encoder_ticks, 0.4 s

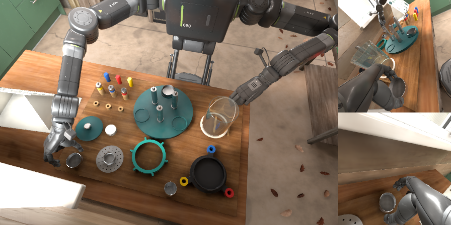R joints 104 34 -116 49 79 -46 77, 748 -373 61, 20 21 -96, 71 -70 0, 75, tips 15 2 124, 24 92 126, 6 92 125, -10 40 66, -21 39 60. L joints 72 85 -67 134 89 -53 -4, 363 246 72, 0 0 -100, -63 78 0, 51, tips 15 -12 124, 24 -79 125, 6 -78 125, -10 -41 58, -21 -40 53. Torso joints 209. Base. Camera 828 25 755, -44 -8 -89, -21 98 1
3226,2434,731,2600,2945,1520,2920,75,15,2,124,24,92,126,6,92,125,-10,40,66,-21,39,60,2869,3020,1281,3572,3061,1450,2004,51,15,-12,124,24,-79,125,6,-78,125,-10,-41,58,-21,-40,53,209,0,0,2048

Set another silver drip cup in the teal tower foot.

3229,2434,731,2601,2945,1518,2920,75,15,2,124,24,92,125,6,91,125,-10,40,66,-21,39,60,3040,2942,1376,3548,3169,1252,2120,37,16,-24,123,23,-72,124,6,-72,123,-11,-42,56,-21,-41,51,208,0,0,2048
